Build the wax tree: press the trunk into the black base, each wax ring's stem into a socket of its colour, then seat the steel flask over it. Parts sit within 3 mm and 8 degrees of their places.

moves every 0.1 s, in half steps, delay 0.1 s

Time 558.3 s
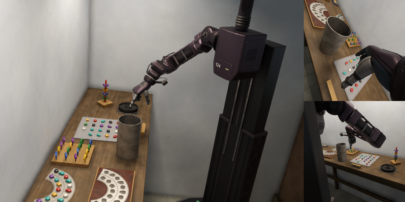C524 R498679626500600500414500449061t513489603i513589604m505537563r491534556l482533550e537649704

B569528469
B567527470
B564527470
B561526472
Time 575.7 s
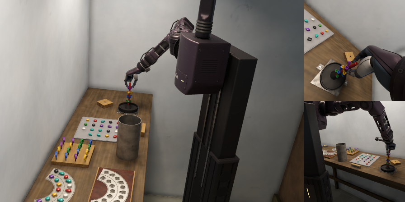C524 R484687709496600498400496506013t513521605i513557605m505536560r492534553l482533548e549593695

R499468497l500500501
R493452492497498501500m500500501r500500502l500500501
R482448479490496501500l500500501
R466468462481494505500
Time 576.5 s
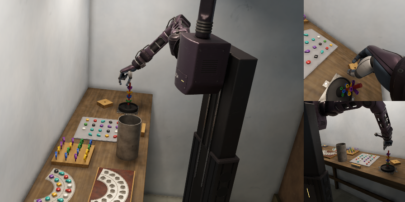C524 R473683695492598480400492502012t513522605i513557605m505536562r492534556l482533550e542592696

R453506377496506495500
R458498375502510492500
R459496373505512491500e450520499
R458496375504512493500e434522495
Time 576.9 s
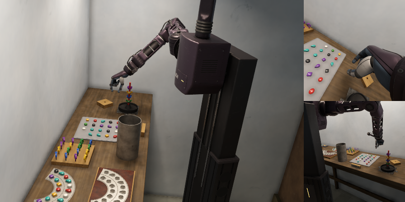C524 R465684675494598479400495506012t513522605i513557605m505536562r492534556l482533550e538595696

R458498375504512493500e416524489
R455502376507512492500e392522480
R453510375512512491500
R450520377519512488500
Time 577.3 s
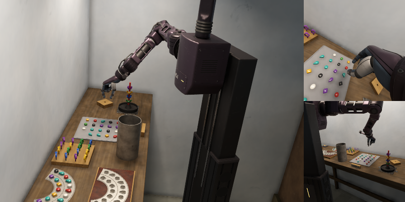C524 R456684649498599484401501515012t513522605i513557605m505536562r492534556l482533550e516601693

R445532382526512487500
R443540385529510489500
R449542384531506490500
R456536379528498495500
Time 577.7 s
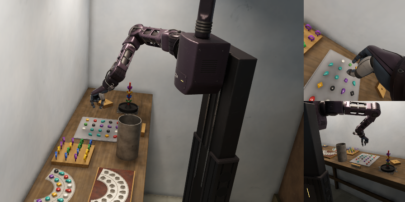C524 R446691628505600501403505522012t513522605i513557605m505536562r492534556l482533550e485607674

R466530373524490498500e400530363
R474524371520482502500e422522369
R479518371516478504500e439518372
R485526381513478505500
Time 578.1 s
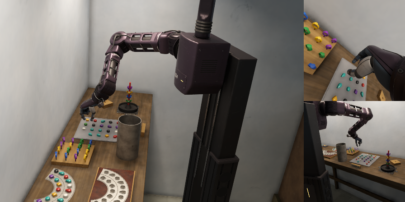C524 R439697604505599516401503514012t513522605i513557605m505536562r492534556l482533550e469612648

R489542402509480505500
R494552433505486503500
R497552464503492502500
R500536488
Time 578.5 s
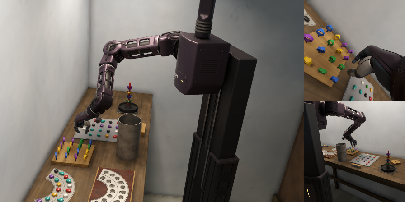C524 R437705590501598521400500504012t513522605i513557605m505536562r492534556l482533550e466620633

R504518498
R503504499
hold
hold
hold
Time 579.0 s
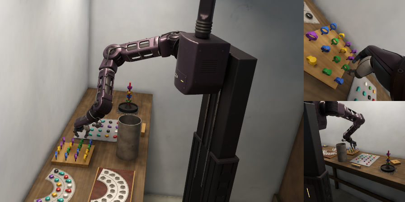C524 R437708590501598521400500504012t513522605i513557605m505536562r492534556l482533550e466621632

hold
R504498500
hold
R504498500
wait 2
R503514499
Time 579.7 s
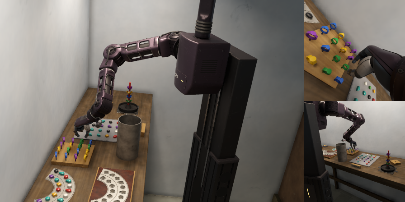C524 R438708590501598521400500504012t513522605i513557605m505536562r492534556l482533550e466621632

R503528499
R501538498e506522485
R501536498e504518484
R501524498
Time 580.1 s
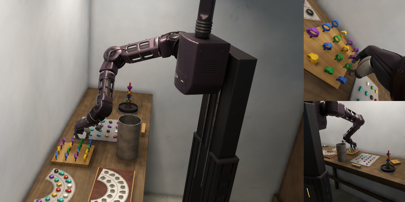C524 R437712590501598521400500504012t513522605i513557605m505536562r492534556l482533550e467624631

hold
hold
hold
Rt500505500i500495500
hold
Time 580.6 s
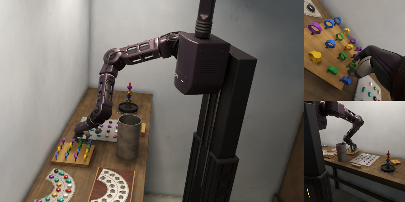C524 R437715590501598521400500504012t513522605i513557605m505536562r492534556l482533550e467626629

Rt500505500i500494500
Rt500505500i501494500
Rt500505500i501494500
Rt500505500i501494500
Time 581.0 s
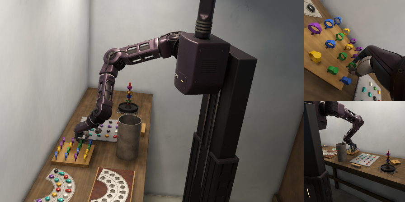C524 R437715590501598521400500504004t513527605i513551606m505536562r492534556l482533550e467626629

Rt500505500i501494500
Rt500505500i501495499
R503492499t500505500i500496499
R503482499t500505498i500495498r500500499
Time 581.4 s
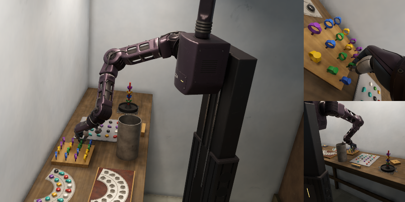C524 R437715590501598521400500504000t513533605i514544606m505536562r492534556l482533550e467625629

R501466498m500500498r500500497l500500498
R501454498t500506498i501493498m500500497
R503452499
R504458498m500500498r500500498l501501498
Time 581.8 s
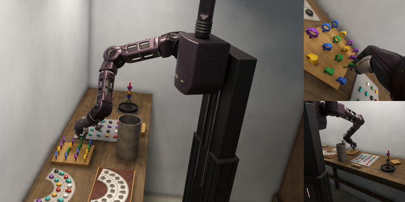C524 R437709590501598521400500504000t512534605i514544606m505536560r492534553l482533548e466621632

R503472499t501506498m500500498
R502484497
Ri501495498l500500499
hold
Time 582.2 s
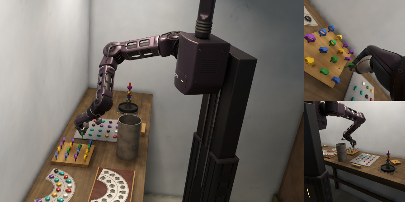C524 R437704590501598521400500504000t512533605i514543605m505536558r492534552l482534547e466619634

hold
R501482507e497482510
R503466520501502498500
R501464551504508493500
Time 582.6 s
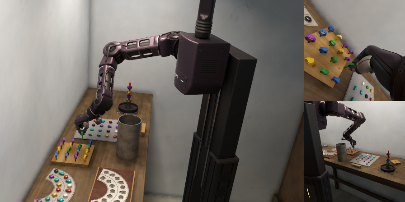C524 R437702591501598521400500504000t512534605i514543605m505536558r492534551l482533546e465616635

R504478583507514488500
R503490609509518484500e517474572
R505496618508518482500e522474575
R504498624510518483500e523474568
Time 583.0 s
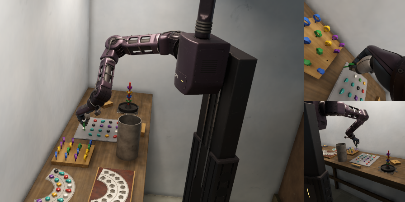C524 R438698607511596525401508513000t512534605i514543605m505536558r492534551l482533546e468611648

R505500622510518483500
R505498622510518483500
R506498623510518483500
R511498623510520483500
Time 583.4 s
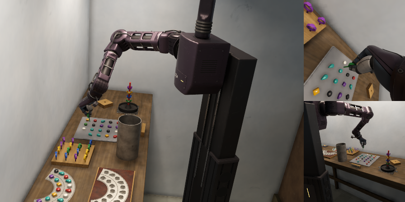C524 R439698628523593528404517524000t512534605i514543605m505536558r492534551l482533546e472608657

R514498622510520483500
R519498621511520481500
R523498621511518481500
R530496618511518481500
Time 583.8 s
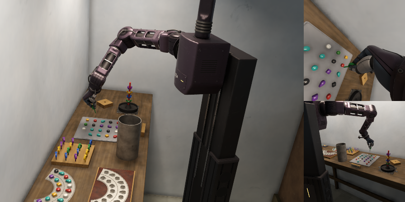C524 R442698654540587529412528538000t512534605i514543605m505536558r492534551l482533546e481606670

R535496616510518483500
R543496614512520484500
R549496613513520482500
R551494609512522479500
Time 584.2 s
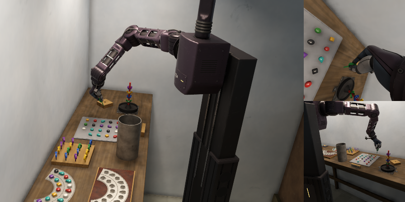C524 R449697674552581529420534549000t512534605i514543605m505536558r492534551l482533546e487606675

R551494609512522479500
R551496605513524477500
R551500600515526474500
R550508583515526474500
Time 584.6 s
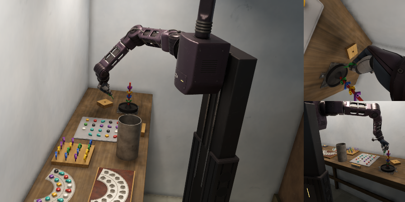C524 R460696698568569525436541565000t512534605i514543605m505536558r492534551l482533546e492607679

R548514566513524477500
R543520542509516484500
R534522521
R520516505503502499500
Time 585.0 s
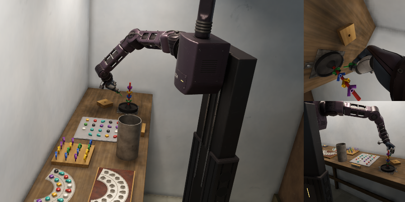C524 R469699709580557519451544576000t512534605i514543605m505536558r492534551l482533546e490612677

hold
hold
R502498497500500500500
hold
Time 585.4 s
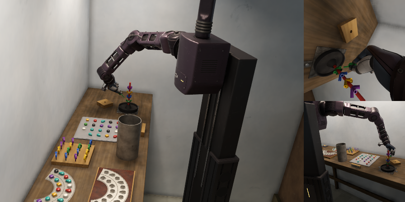C524 R471701710580557519452543576000t512534605i514543605m505536558r492534551l482533546e490612677

R501498498
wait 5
R502498497
hold
hold
hold
R508506493502498501500
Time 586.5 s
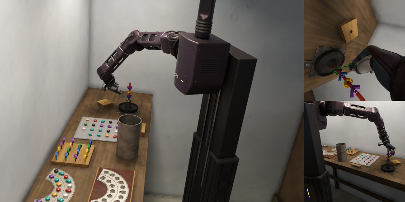C524 R471701709580557519452543576000t512534605i514543605m505536558r492534551l482533546e490612677

R514512487
R517514491502498501500
R514510499
R511508504
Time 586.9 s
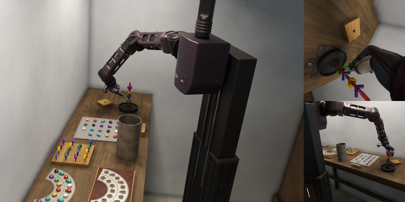C524 R473703708580557520450542576000t512534605i514543605m505536558r492534551l482533546e491613677

R510508506
R510508503e508510502
R510506499e509510505
hold
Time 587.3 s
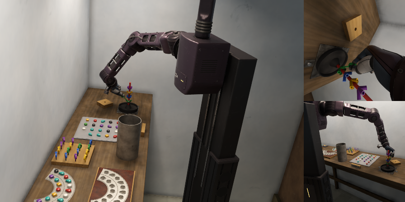C524 R475705709580557520451542576000t512534605i514543605m505536558r492534551l482533546e492614678

R505500496
hold
hold
hold
